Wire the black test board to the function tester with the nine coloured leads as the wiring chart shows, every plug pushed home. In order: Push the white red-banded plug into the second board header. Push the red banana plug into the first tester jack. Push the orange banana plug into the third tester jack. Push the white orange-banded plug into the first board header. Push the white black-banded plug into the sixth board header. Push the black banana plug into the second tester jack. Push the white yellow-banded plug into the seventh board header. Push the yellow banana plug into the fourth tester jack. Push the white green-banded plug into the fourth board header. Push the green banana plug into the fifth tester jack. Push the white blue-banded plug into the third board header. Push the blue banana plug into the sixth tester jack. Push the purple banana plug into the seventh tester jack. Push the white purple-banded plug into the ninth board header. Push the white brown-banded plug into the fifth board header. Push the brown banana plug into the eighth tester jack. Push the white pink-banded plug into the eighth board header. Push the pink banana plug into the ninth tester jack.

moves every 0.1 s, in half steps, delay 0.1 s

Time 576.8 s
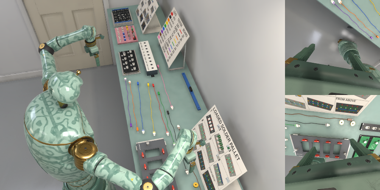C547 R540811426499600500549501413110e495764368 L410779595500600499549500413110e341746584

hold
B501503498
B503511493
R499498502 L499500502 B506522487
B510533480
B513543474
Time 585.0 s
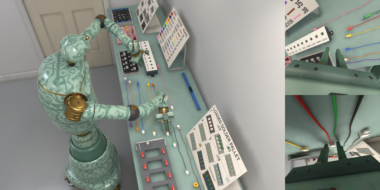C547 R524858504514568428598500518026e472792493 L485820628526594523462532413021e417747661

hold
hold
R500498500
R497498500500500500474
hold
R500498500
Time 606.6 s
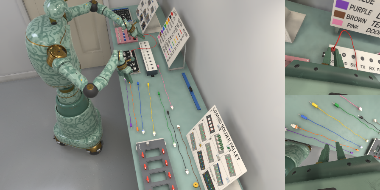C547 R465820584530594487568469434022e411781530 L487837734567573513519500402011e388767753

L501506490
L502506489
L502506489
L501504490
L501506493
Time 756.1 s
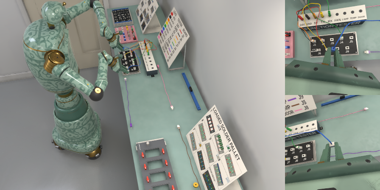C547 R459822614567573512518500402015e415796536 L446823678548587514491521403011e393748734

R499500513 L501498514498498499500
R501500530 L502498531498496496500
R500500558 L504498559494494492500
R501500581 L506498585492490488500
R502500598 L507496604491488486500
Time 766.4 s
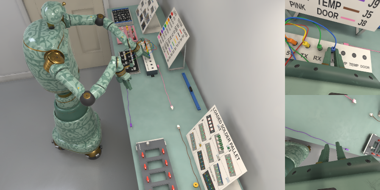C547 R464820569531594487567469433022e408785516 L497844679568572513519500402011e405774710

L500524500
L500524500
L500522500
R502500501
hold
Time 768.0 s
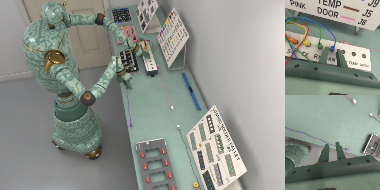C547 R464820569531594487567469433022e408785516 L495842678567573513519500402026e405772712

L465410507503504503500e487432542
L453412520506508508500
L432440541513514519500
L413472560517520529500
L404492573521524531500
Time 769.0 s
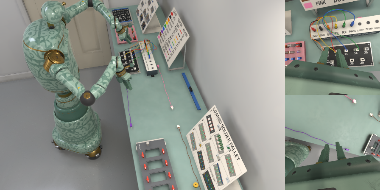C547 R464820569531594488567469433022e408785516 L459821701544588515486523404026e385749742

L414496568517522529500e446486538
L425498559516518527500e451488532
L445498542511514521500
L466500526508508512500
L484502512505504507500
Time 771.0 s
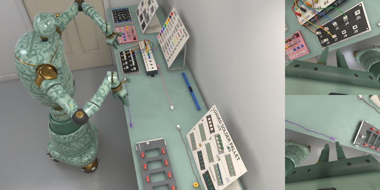C547 R459820531531594487566469432022e403785482 L435820681525594522458531415026e370746719

B487453496
B489459496
B490464497
B492471497
B494479498
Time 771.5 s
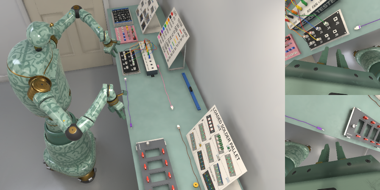C547 R456820506530594486565469431022e398785458 L434820657525594522457531415026e369746695

B497488499
hold
hold
hold
hold
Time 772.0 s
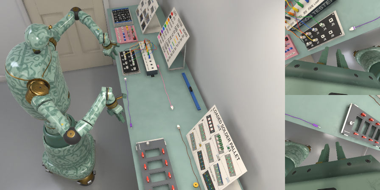C547 R455820502530594486565469430022e397785451 L434820652525594521457531415026e369746689

hold
hold
hold
R499504504497498503500
R501508508493494505500
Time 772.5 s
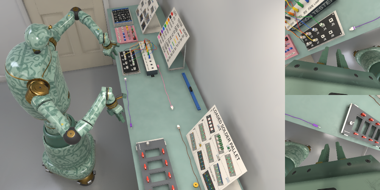C547 R455820502530594486565469431022e397785451 L434820652525594521457531415026e369746689

R504516517486488509500
R507526525483484514500
R508534533476478519500
R510540538470474522500
R511544542468470525500
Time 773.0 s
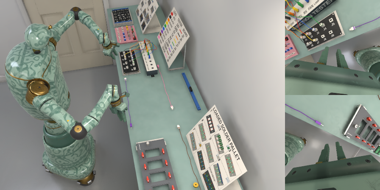C547 R457827508522594475578468446022e404786460 L434820652525594522457531415026e369746689

R511544545468470525500e546494581
R511542545468470525500e545482582
R513542543466470524500e540488588
R513544543468470525500e532496594
R514544542468470525500e521506601
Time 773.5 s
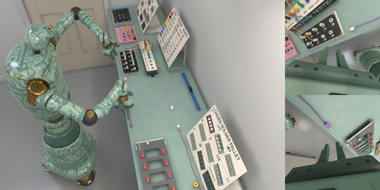C547 R460838519511587451595476479022e415785481 L434820652525594522457531415026e369746689

R512542537469470523500
R511544533469470523500
R507544525473474519500
R505540518477478517500
R504528511485486511500
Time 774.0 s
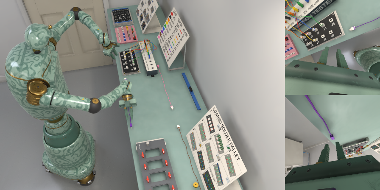C547 R463850527509572431600495507022e417790507 L434820652525594521457531415026e369746689

R499518507491490508500
hold
hold
hold
hold
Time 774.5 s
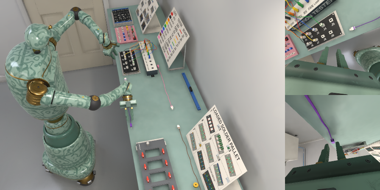C547 R463853528509568427599500513022e415793515 L434820652525594521457531415026e369746689

R500500500
R500502497
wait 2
R500498500
hold
R498500499
R501504487498500499500
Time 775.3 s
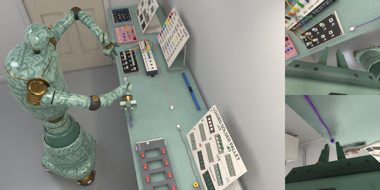C547 R464853528509568428599500513022e414793514 L434820652525594521457531415026e369746689

R503508476498498499500
R505512473
R504514477
R502514483
R501514490
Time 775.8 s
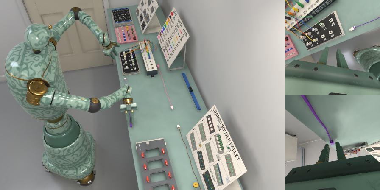C547 R465856523510568427599500514022e414794511 L434820652525594521457531415026e369746689

R500510494
hold
hold
R500498500500500500478
hold
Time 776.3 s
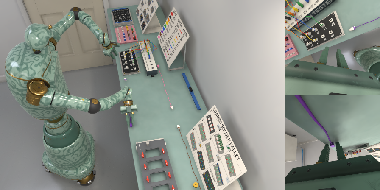C547 R465858522510568427599500514022e414795510 L434820652525594521457531415026e369746689

hold
hold
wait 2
R496490502504504495500
R492480503509508492500
R488468505517516486500
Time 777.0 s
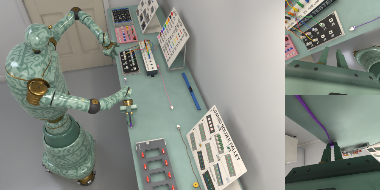C547 R464857522511569428599497512011e414795510 L434820652525594521457531415026e369746689

R485460508524522481500
R484464515530526478500 L501504496503502503500
R482472521535530475500 L504508490505506507500
R483480522537534473500 L509518481509512514500
R483480522538534475500 L512526474515518519500
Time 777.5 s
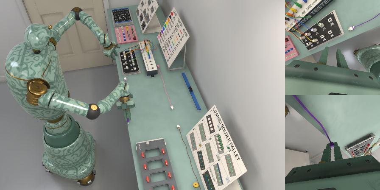C547 R460849526512583446597478488011e416791496 L434821651523595523453531417026e371746687

R485480524538532475500 L519534466519522524500
R485480524538532472500 L521540460523526528500
R486478522538532472500 L524544457525528532500
R486478522537532473500 L525544456526530534500
R486478522537532473500 L525542456525530532500
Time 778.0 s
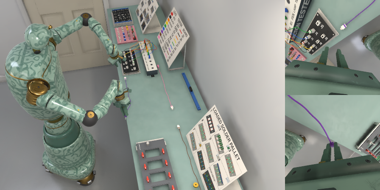C547 R457843532521593471581467451011e414789483 L440832641506592538429530437026e389748671

R486476525537532473500 L524542457526530531500
R486476525538532472500 L524542457526530531500
R487476524538530472500 L527542457525530532500
R487476521535530472500 L524546460525532532500
R489474519534530474500 L522546466526530531500
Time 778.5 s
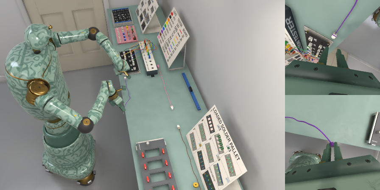C547 R453837538539592494554472421011e409791473 L447843630493581558408516465026e403760644

R490478518530526478500 L517542475523526525500
R492482515524520481500 L513536482518522521500
R494488510516512488500 L508528491514516515500e490556451
R496492505509506492500 L503518497509510508500e490540472
L502508501e495520490
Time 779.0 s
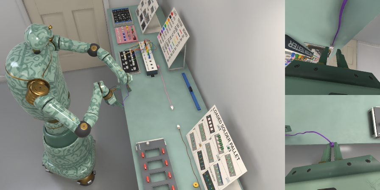C547 R451833542553584504534483407011e405795469 L450853624490569572401501485026e404778622

L502500501502502501500
hold
hold
R499498502500502500500
hold
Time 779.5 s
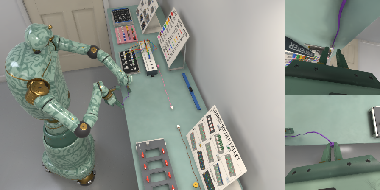C547 R451833542554584505533484407011e405795469 L450853624490568573401499487026e403780620

L498502509
L497506521500498497500
L495510533500496497500
L495512536500494500500
L495516530500496500500
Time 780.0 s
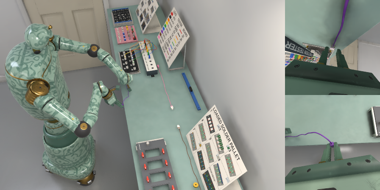C547 R451832542554584504533484407011e405795469 L450855629489568572401501485026e403780624

L496518520
L496514510
hold
L499500502
L500500500500500500474
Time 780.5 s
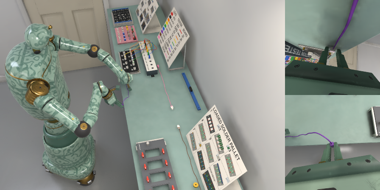C547 R451832542554584504533484407011e405795469 L449858633488568572401501484026e403783626

hold
hold
hold
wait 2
R500494503503502497500 L498490499497496495500
R500488506507504495500 L495480496492492491500
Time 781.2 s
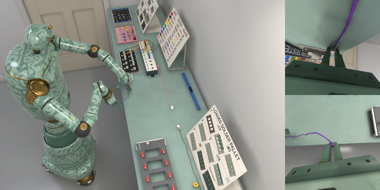C547 R451832542554584505533484407011e405795469 L449858632488568572401501483015e402783625

R499482507509508492500 L492466491488486484500
R498480509509508492500 L488458484483480477500
R499480510509508492500 L486456480477474472500
R501480511511510491500 L486462477474472469500
R499480510511510491500 L489466477474470466500
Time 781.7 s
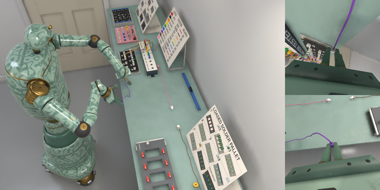C547 R451828544560580507525490404011e405796469 L447849629492580560407516466015e404771638

R499480510511508491500 L490466475472468465500e489448555
R501478508511508491500 L491466474472468465500
R501480508509510492500 L491464474472470465500
R499482507508508494500 L490464475472470465500
R499486507507506495500 L491464476472470465500
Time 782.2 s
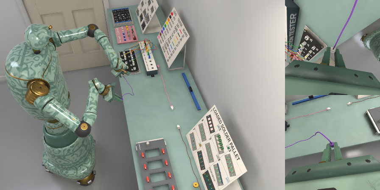C547 R452823546566574509516498401011e405797471 L444840623506592539428531438015e401759652

L493464475474470466500
L493464475474470466500
L493462475475470465500
L491462476475472465500
L493462478474472466500
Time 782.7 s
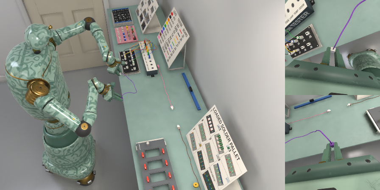C547 R452822547567573510515500401011e405797471 L442831616528594522459532414015e395752663

L493464481475474468500
L495468485478476473500
L495476488484482478500
L498484490491488486500
L498490493494494492500
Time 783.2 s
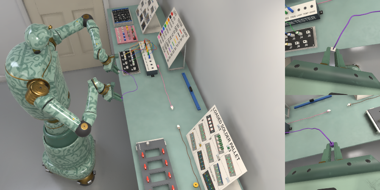C547 R452822547567573510515500401011e405797471 L441823612546588513485522404015e391749669

hold
hold
hold
hold
hold
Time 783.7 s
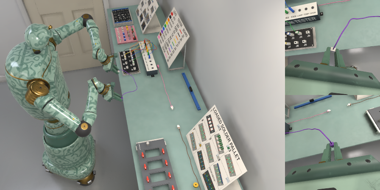C547 R452822547567573510515500401011e405797471 L441823612548587512487520403015e390749670

hold
L498500499
hold
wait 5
B503506501
B507515501
